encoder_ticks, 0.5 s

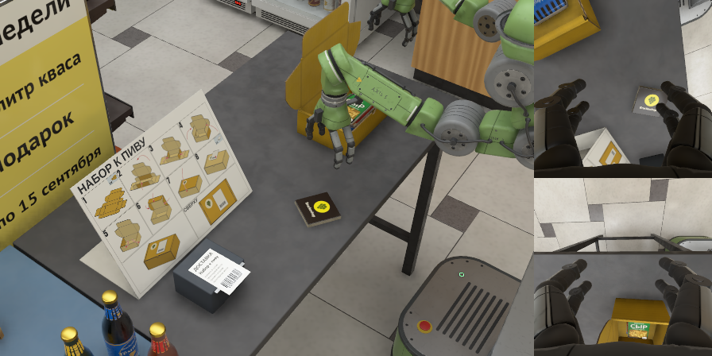R joints 9 9 69 31 133 131 -57, 595 -275 130, 9 0 -100, -100 -2 -9, 101, tips 18 -59 147, 18 59 147, -18 58 147, -18 -58 147. L joints 10 -31 96 44 55 -140 22, 461 260 118, 1 0 -100, -92 39 -1, 106, tips 18 61 147, 18 -60 147, -18 -61 147, -18 61 146. Torso joints 697. Base. Camera -211 1406 1298, 43 -57 -70, -80 -61 0
2151,2146,2833,2406,3564,3541,1394,101,18,-59,147,18,59,147,-18,58,147,-18,-58,147,2157,1700,3141,2550,2669,450,2299,106,18,61,147,18,-60,147,-18,-61,147,-18,61,146,697,0,0,2048

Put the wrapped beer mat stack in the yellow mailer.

2151,2145,2835,2407,3564,3541,1394,101,18,-59,147,18,59,147,-18,59,146,-18,-59,147,2312,1701,3082,2610,2667,444,2055,106,18,61,147,18,-61,147,-18,-61,147,-18,61,146,697,0,0,2048
